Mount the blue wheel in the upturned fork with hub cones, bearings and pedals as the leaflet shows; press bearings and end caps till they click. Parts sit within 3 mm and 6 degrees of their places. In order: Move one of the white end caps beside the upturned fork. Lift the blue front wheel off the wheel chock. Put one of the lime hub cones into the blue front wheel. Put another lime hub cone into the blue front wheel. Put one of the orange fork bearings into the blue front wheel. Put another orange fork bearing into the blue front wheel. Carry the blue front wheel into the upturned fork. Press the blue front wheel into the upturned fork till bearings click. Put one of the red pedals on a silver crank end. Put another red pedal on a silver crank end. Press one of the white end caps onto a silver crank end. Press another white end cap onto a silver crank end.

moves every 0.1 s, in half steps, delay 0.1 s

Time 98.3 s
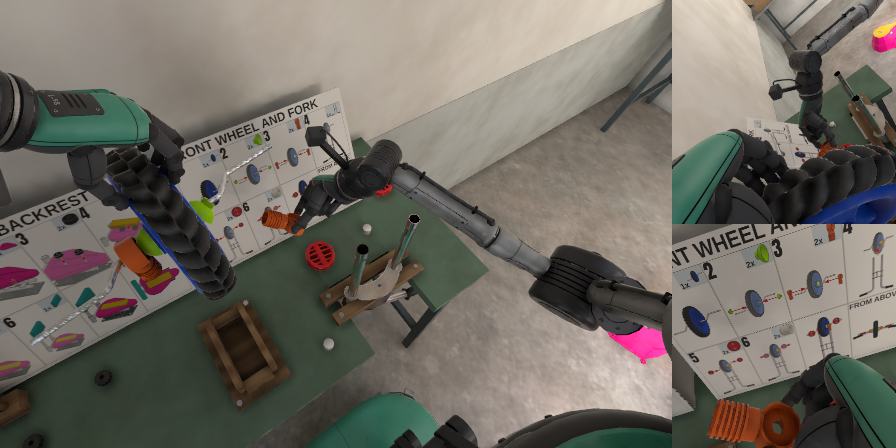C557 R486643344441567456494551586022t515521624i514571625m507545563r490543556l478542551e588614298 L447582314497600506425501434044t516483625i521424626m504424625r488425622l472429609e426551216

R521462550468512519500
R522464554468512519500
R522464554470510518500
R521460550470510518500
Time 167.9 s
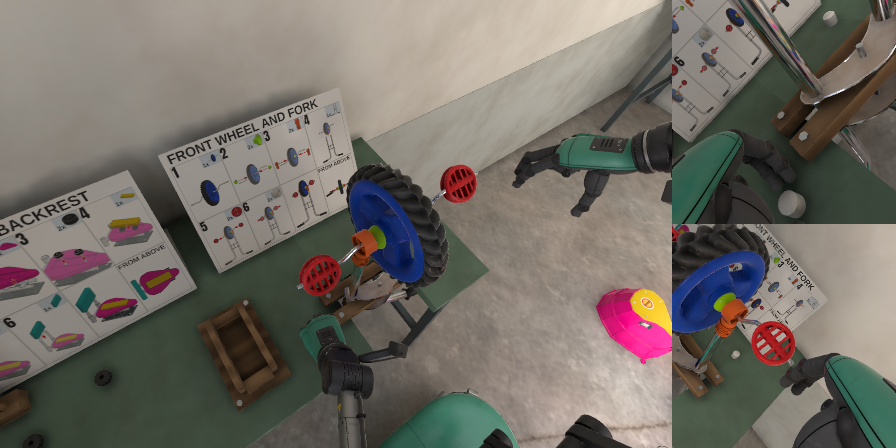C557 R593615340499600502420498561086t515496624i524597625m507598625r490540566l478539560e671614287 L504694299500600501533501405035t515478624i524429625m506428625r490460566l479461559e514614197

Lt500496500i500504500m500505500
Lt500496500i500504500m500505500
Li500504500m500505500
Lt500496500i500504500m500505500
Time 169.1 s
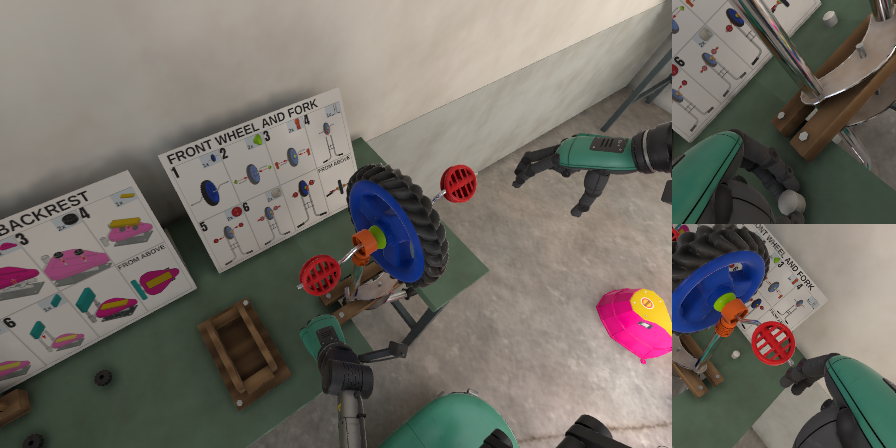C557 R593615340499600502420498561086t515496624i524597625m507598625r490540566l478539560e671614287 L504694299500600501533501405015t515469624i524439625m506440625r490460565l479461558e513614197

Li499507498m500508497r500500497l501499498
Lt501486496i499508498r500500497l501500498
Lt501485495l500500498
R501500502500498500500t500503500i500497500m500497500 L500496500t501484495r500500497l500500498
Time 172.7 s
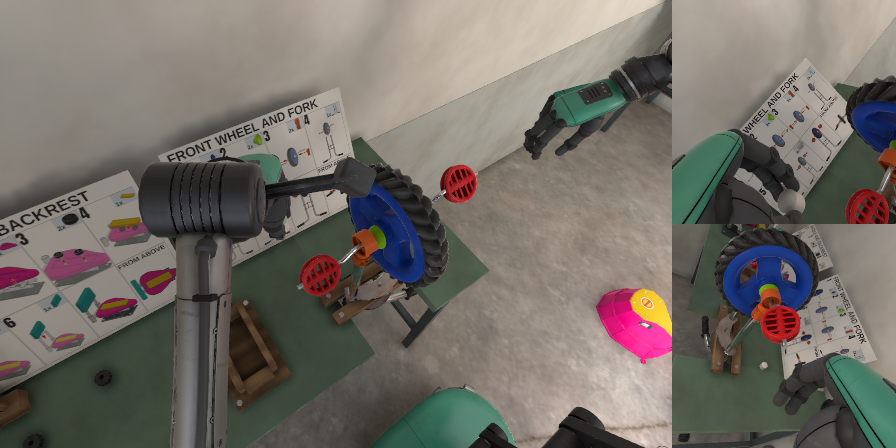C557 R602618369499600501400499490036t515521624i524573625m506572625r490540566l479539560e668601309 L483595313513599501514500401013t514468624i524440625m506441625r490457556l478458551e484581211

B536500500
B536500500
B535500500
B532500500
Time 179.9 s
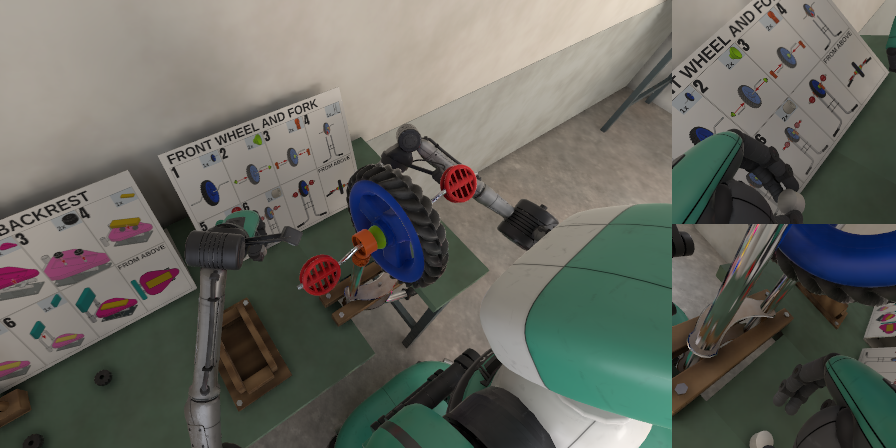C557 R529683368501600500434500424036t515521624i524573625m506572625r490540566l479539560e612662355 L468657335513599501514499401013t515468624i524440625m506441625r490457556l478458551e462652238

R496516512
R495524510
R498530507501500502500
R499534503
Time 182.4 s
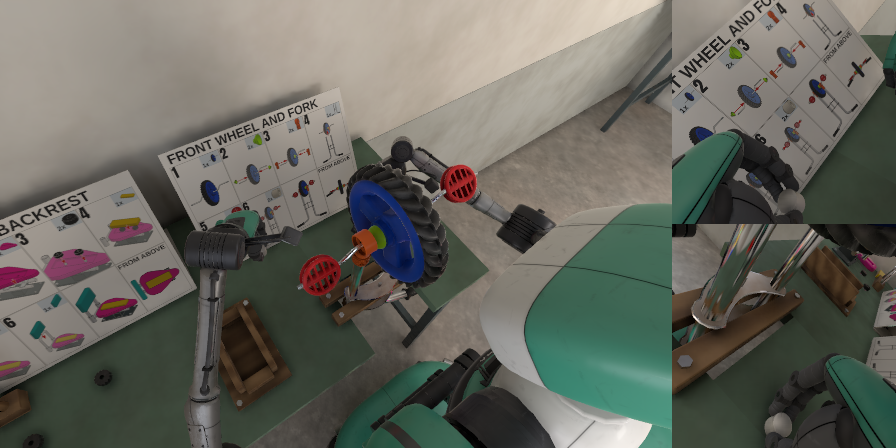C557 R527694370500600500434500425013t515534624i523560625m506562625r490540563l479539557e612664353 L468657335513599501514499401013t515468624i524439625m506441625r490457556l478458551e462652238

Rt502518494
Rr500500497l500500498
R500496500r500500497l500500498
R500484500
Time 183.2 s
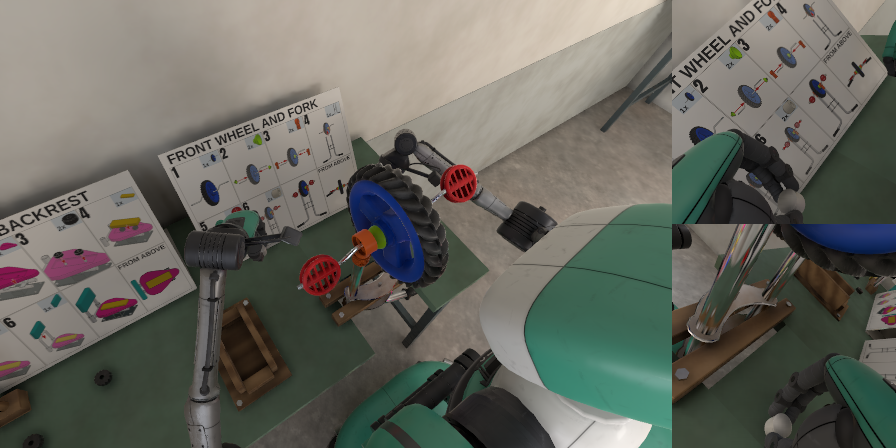C557 R529688371501600497432498426013t516533624i523560625m506561625r490541558l479540552e611663354 L468657335513599501514499401013t515468624i524439625m506441625r490457556l478458551e462652238

R532488508476524491500
R537492509474526492500
R535492509474526492500t501519493r500501499l500501499
R535494509473526490500
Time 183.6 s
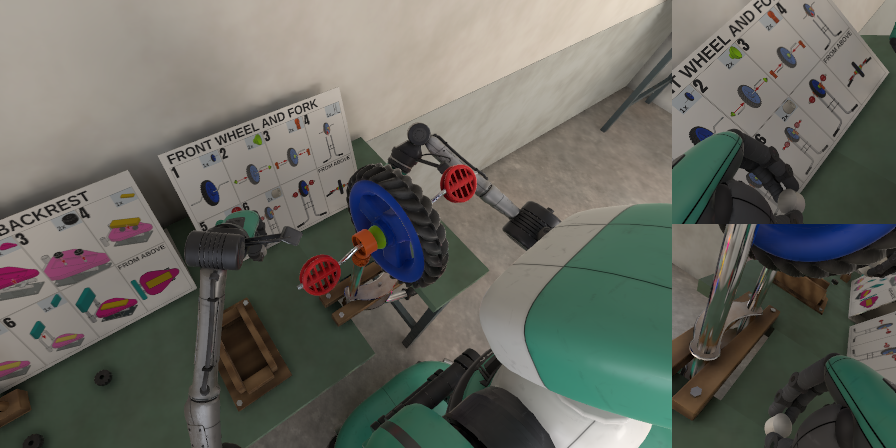C557 R536685372505597477419491442013t515533624i523560625m506561625r490542557l478541552e616663354 L468657335513599501514499401013t515468624i524439625m506441625r490457556l478458551e462652238

R535494509473524490500
R537494509474524492500
R537496509474526492500
R535496509474526492500
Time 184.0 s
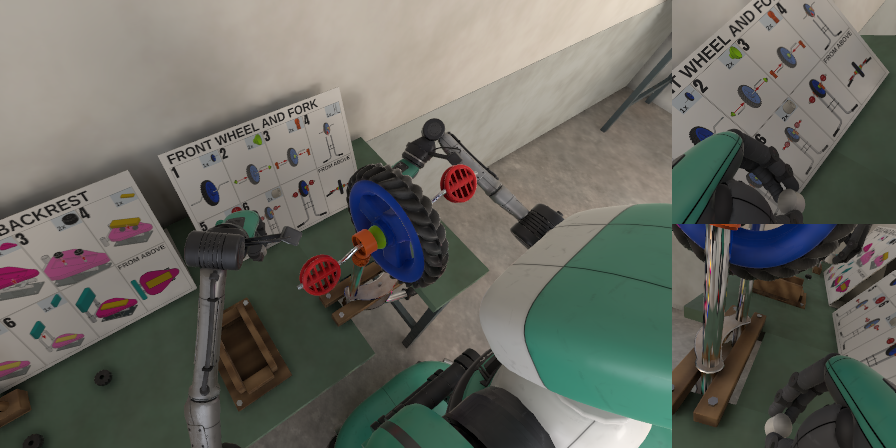C557 R543684373506592460410488458013t515533624i523560625m506562625r490542556l478542551e620664353 L468657335513599501514499401013t515468624i524439625m506441625r490457556l478458551e462652238

R535496509474526492500
R535498509473526490500
R535498509473524490500
R534498508474524492500
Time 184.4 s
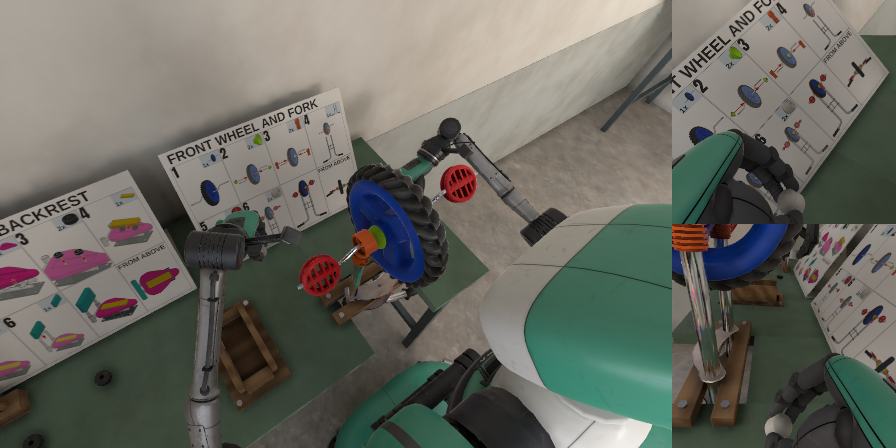C557 R550683375503582443403489479013t515533624i523560625m506562625r490542556l478542551e626666351 L468657335513599501514499401013t515468624i524439625m506441625r490457556l478458551e462652238

R534498508474526492500
R536500507474526492500
R536502507474526492500
R534502508474526492500
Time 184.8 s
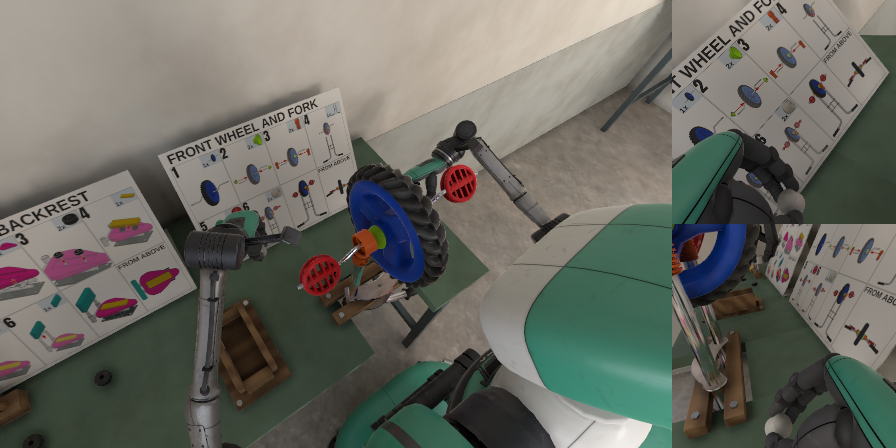C557 R557682376496570428400493499013t515533624i523560625m506562625r490542556l478542551e632667349 L468657335513599501514499401013t515468624i524439625m506441625r490457556l478458551e462652238

R534502506474524492500
R535502505474524492500
R535502505475526494500
R534504506475526494500
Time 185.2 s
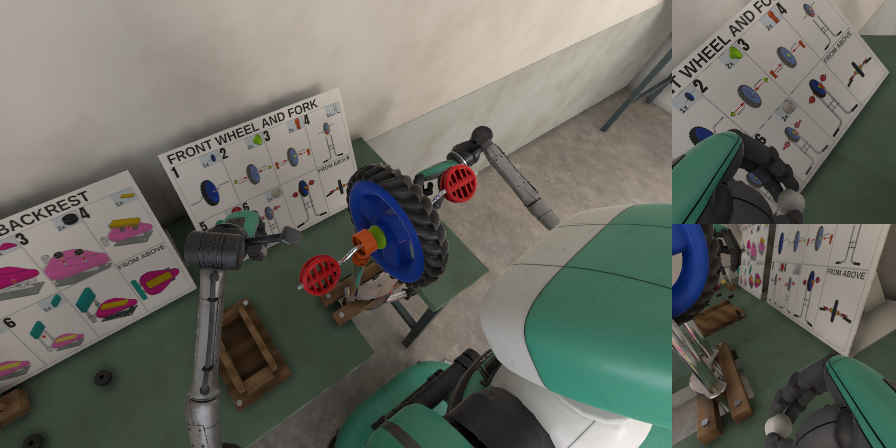C557 R564682377485555418402501519013t515533624i523560625m506562625r490542556l478542551e639668345 L468657335513599501514499401013t515468624i524439625m506441625r490457556l478458551e462652238

R534504506474526492500
R533504504474526492500
R535504503474526492500
R535506503474526492500
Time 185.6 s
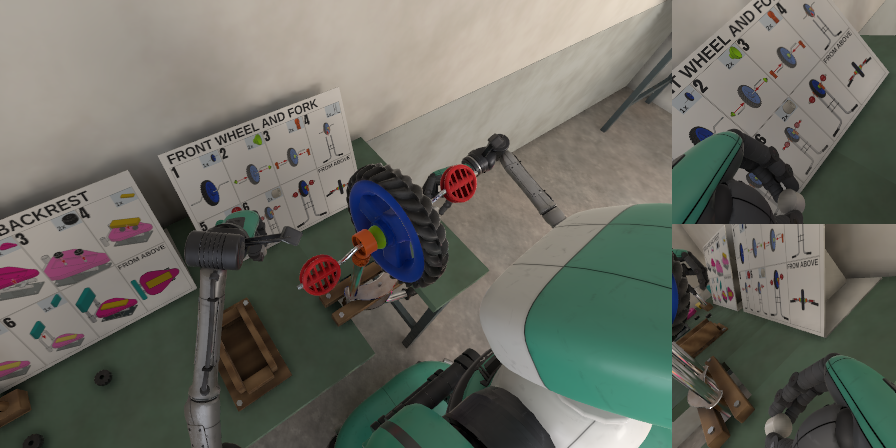C557 R571683378471541413408512536013t515533624i523560625m506562625r490542556l478542551e646669340 L468657335513599501514499401013t515468624i524439625m506441625r490457556l478458551e462652238

R534506501474526492500
R534506501474526492500
R534508501474524492500
R534508499475524494500
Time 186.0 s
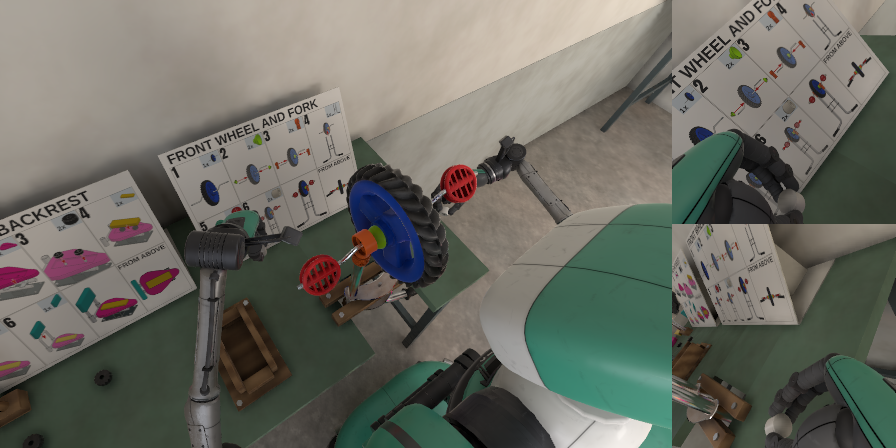C557 R578683379457527414418526550013t515533624i523560625m506562625r490542556l478542551e654670334 L468657335513599501514499401013t515468624i524439625m506441625r490457556l478458551e462652238

R535508499475526494500
R535508499474526492500
R533508497474526492500
R532508496476526491500
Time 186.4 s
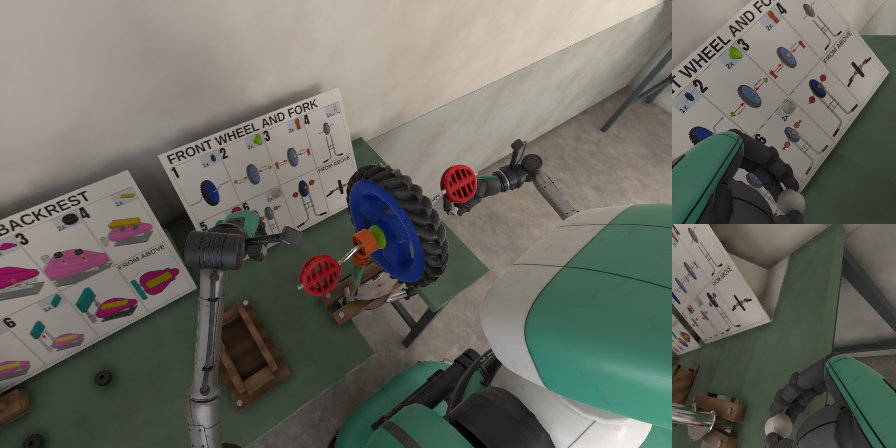C557 R584685379442514420430541558013t515533624i523560625m506562625r490542556l478542551e660670327 L468657335513599501514499401013t515468624i524439625m506441625r490457556l478458551e462652238

R534508495476526491500
R536508494474526492500
R535510492474526492500
R534510493474526492500
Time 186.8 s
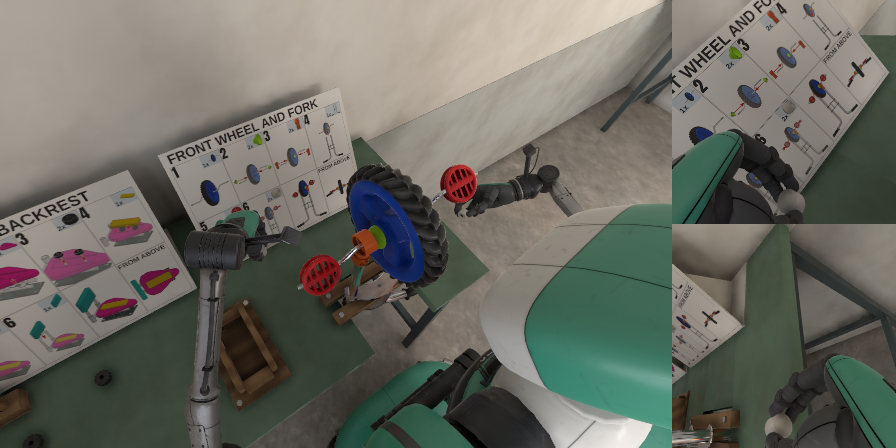C557 R592687379426505433448559562013t515533624i523560625m506562625r490542556l478542551e668668316 L468657335513599501514499401013t515468624i524439625m506441625r490457556l478458551e462652238

R533508491476524491500
R527506493481518494500t502518494i498489496m500490495r500501499
R519504494486512496500
R509502497493506498500
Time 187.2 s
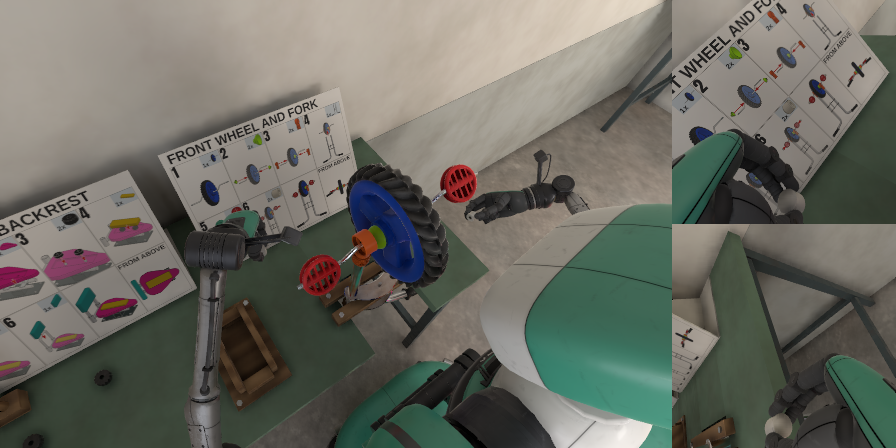C557 R597688378418500443459569559013t515533624i523560625m506561625r490543556l478542551e671667310 L468657335513599501514499401013t515468624i524439625m506441625r490457556l478458551e462652238

hold
hold
hold
R500496500 L502496499
R500488500e497496497 L501488497e502490499
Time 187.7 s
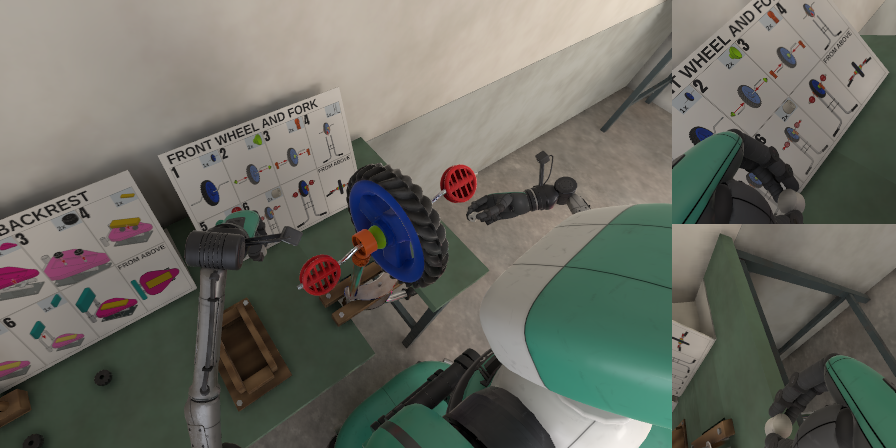C557 R598688378417500445461571559013t515532624i523559625m506561625r490543556l478542551e672667308 L468657335513599501514499401013t515468624i524439625m506441625r490457556l478458551e462652238

R500478500e494488496 L501476497e505478496
R500468500503502501500e494476496 L499466498503500501500e507464496
R501462497e496468495 L502460499e509456495
R501454497e497462497 L502452499e509452497
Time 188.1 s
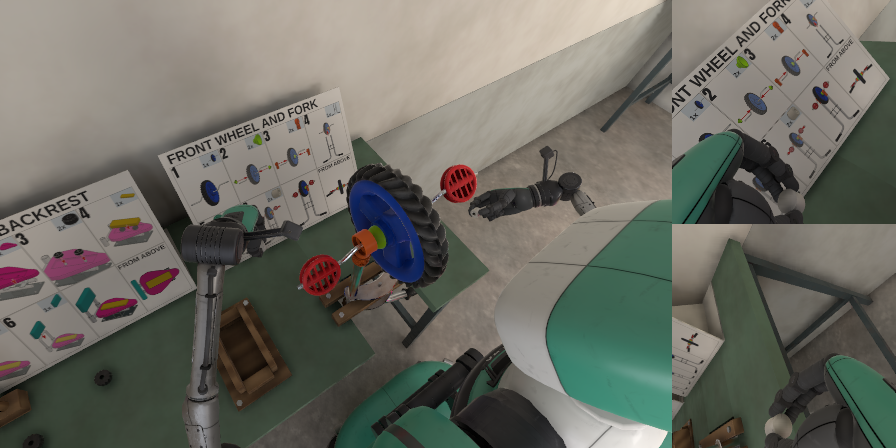C557 R598683378416500445461570560013t515532624i523559625m506561625r490543556l478542551e671664308 L468651335512599502514500401013t515468624i524439625m506441625r490457556l478458551e463648238

R500446500e497460499 L500446500e509448501
R500448500e498460501 L499450498e508450499
R500456500e498462501 L500456500e509452497
R500460500e496462499 L500460500e509454497
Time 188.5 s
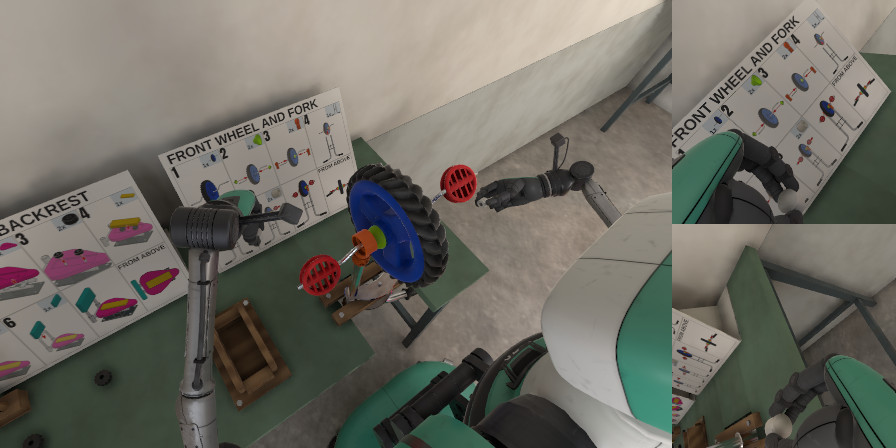C557 R598672378416500445461570560013t515532624i523559625m506561625r490543556l478542551e670656307 L468640334512599502514500401013t515468624i524439625m506441625r490457556l478458551e465637238

R500458500e497460499 L500460500e509454497
R500460500e497460499 L500460500e509454495
R500460500e498460501 L500460500e509454497
R500460500e497460499 L500460500e509456497
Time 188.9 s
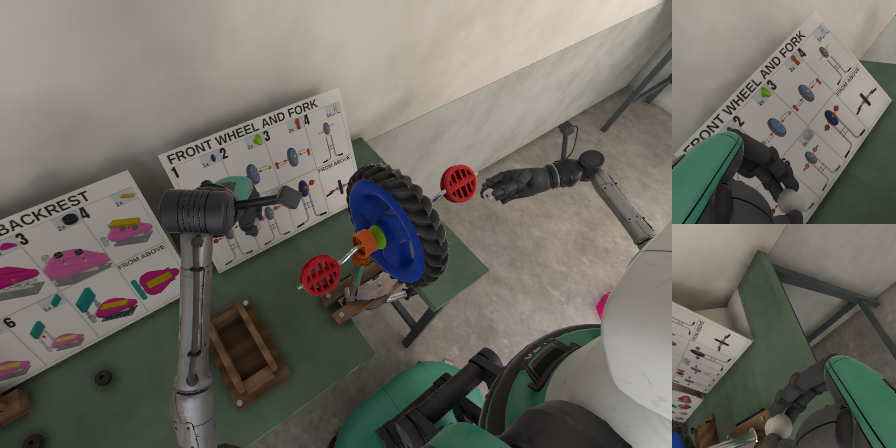C557 R598663378416500445461570560013t515532624i523559625m506561625r490543556l478542551e670648307 L468631335512599502514500401013t515468624i524439625m506441625r490457556l478458551e467628237

R500458500e497458499 L500458500e508454497
R502456499e498458501 L500456500e508454497
R502458499e498458501 L500458500e508454497
R499458498e497458499 L500460500e508456497
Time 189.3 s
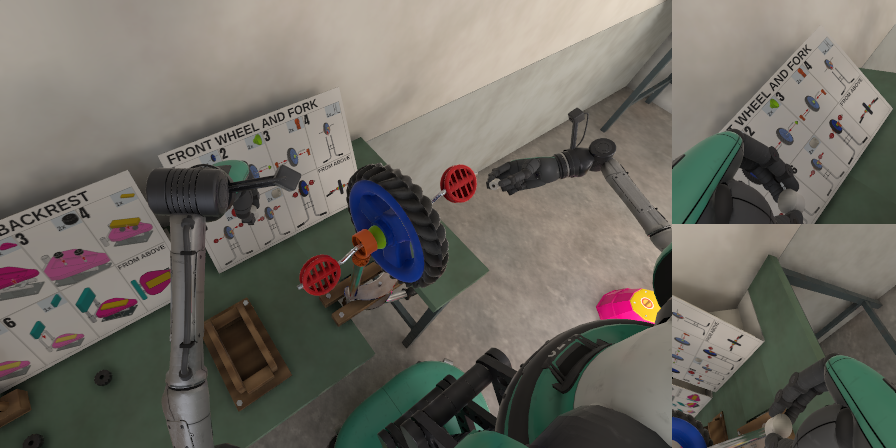C557 R598653378416500445461570560013t515532624i523559625m506561625r490543556l478542551e669637307 L468621335512599502514500401013t515468624i524439625m506441625r490457556l478458551e469615237

R500456500e497458499 L500458500e508454497
R500456500e498458501 L500456500e506454498
R500462500e498460501 L500460500e506456498
R500462500e497460499 L500462500e506458500
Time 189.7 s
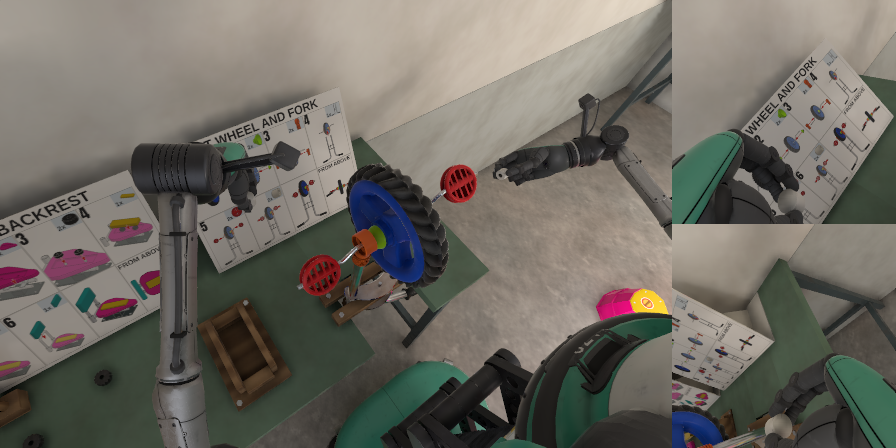C557 R598645378416500445461570560013t515532624i523559625m506561625r490543556l478542551e669630307 L468613335512599502514500401013t515468624i524439625m506441625r490457556l478458551e470608237

R500460500e497460499 L500462500e508458499
R500460500e497458499 L500460500e506456500
R500458500499500498500e497458499 L499460498e506456500
R500458500e496458499 L500460500e506456500
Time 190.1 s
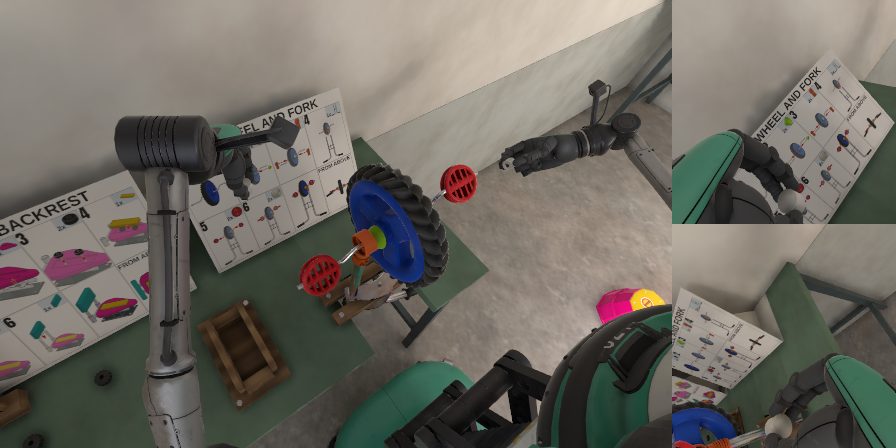C557 R598636378416500445461570560013t515532624i523559625m506561625r490543556l478542551e668619307 L468604335512599502514500401013t515468624i524439625m506441625r490457556l478458551e472597237

R500458500e496458499 L500458500e504454501
R500462500e496458499 L500462500e504456501
R500470500e495460497 L500470500e506460498
R499478498e493470498 L500478500499500498500e506470500
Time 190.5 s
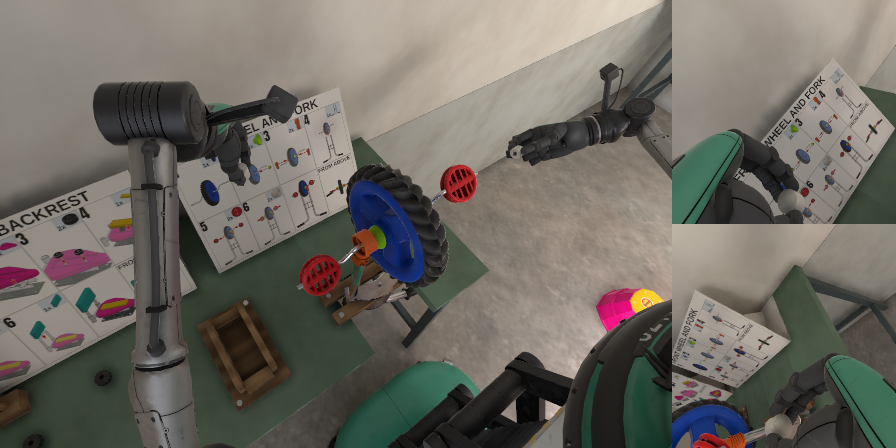C557 R598628378416500445461570559013t515532624i523559625m506561625r490543556l478542551e667613307 L468597335512599502514500401013t515468624i524439625m506441625r490457556l478458551e472590236

R499488498e496484499 L498488501
Re498498501
L500500500
hold
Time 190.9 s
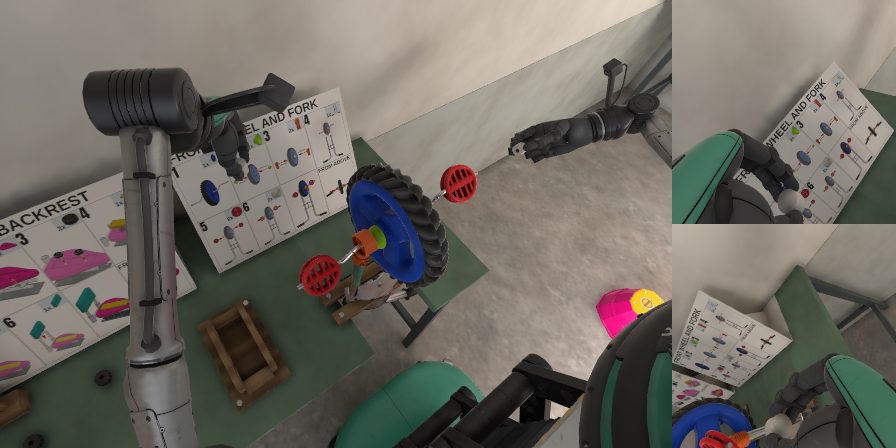C557 R598627378416500445461571559013t515532624i523559625m506561625r490543556l478542551e666608307 L468595335513599501514499401013t515468624i524439625m506441625r490457556l478458551e473586236

hold
hold
R481496487498500501500 L500506494500496494500
R459496474 L499516485499490484500
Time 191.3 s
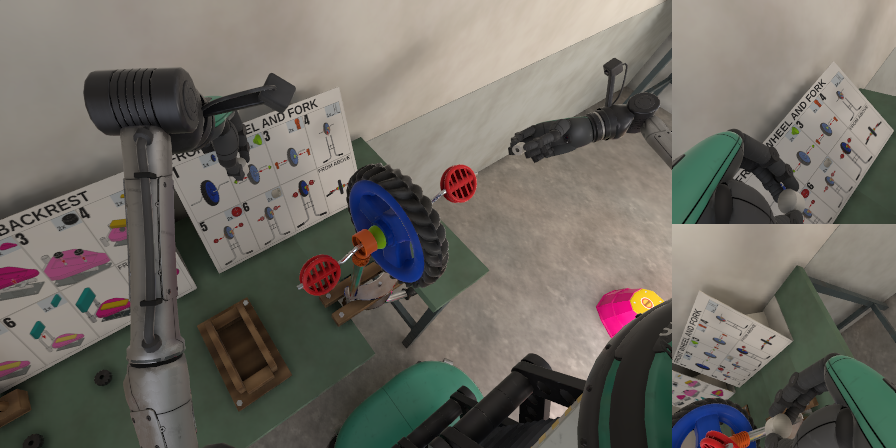C557 R596626377416500445461571559013t515532624i523559625m506561625r490543556l478542551e666609306 L468596334515599501515499401013t515468624i524439625m506441625r490457556l478458551e473586236

R439496462 L499524477498484475500
R430496456 L499530473497482472500
R439496462 L499534471497482467500
R459496472 L498536469497480467500
